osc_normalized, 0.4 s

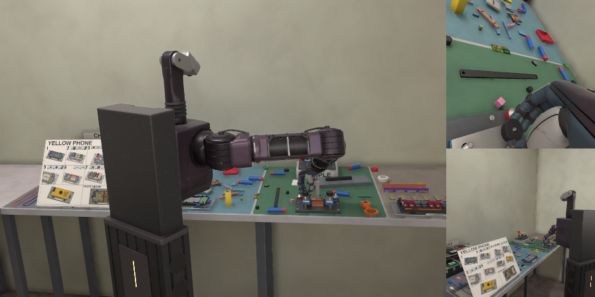R 525 -171 55, 0 0 -100, 35 94 0, 16, tips 10 24 104, 20 55 106, 5 51 104, -8 36 47, -18 35 43. Base. Camera -869 -995 669, 72 64 -26, 65 -76 -5

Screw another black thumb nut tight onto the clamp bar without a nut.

[0.000, 0.002, -0.001, 0.001, 0.000, -0.282, 0.98, 0.015, -0.014, 0.005, 0.000, 0.000, 0.000, 0.000, 0.006, 0.004, 0.001, 0.008, -0.001, 0.000, 0.000, 0.000, 0.000, 0.000, 0.000]
